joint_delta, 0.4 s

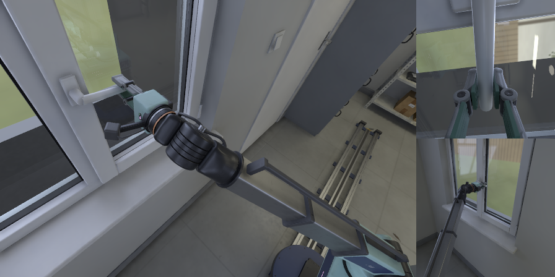R joints -33 119 232 211 -53 -44 -40, 937 427 1307, 100 -1 -1, 1 -9 100, 15. Torso joints 378. Base. Camera 566 612 1622, 33 -55 -77, -73 -66 16

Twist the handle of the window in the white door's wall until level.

R500506503503497501426485 B500500500
